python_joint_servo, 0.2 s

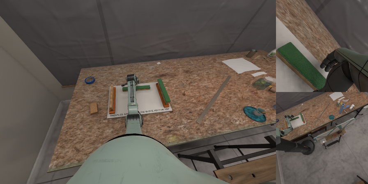R joints 4 34 73 -12 -69 -7, 797 -86 864, -1 -26 -97, 100 -3 0, 71, tips 19 11 149, 28 102 150, 5 101 150, -16 102 146. Torso joints 628. Base. Head -8 50. Camera 106 -11 1604, 63 -9 -77, -14 -99 0
arm.servo_j([0.068, 0.596, 1.269, -0.204, -1.203, -0.115])
arm.gripper.move(0.071)
arm.move_thumb(0.019, 0.011, 0.149)
arm.move_index(0.028, 0.102, 0.150)
arm.move_middle(0.005, 0.101, 0.150)
arm.move_ring(-0.016, 0.102, 0.146)
torso.move(0.628)
base.move(0.000, 0.000, 0.000)
head.move(-0.144, 0.875)

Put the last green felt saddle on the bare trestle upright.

arm.servo_j([0.068, 0.585, 1.230, -0.208, -1.151, -0.105])
arm.gripper.move(0.072)
arm.move_index(0.028, 0.101, 0.150)
head.move(-0.146, 0.873)
